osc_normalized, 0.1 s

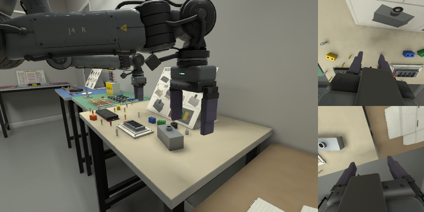R 268 -369 155, 0 0 -100, -14 -99 0, 94. L 461 188 100, 0 0 -100, -16 -99 0, 48. Base. Camera 2 -600 280, 59 77 -25, 79 -61 -2

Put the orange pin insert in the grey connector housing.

[0.000, 0.000, 0.000, 0.000, 0.000, 0.000, -1.00, -0.088, 0.028, -0.034, 0.000, 0.000, -0.117, 0.33, 0.000, 0.000, 0.000]
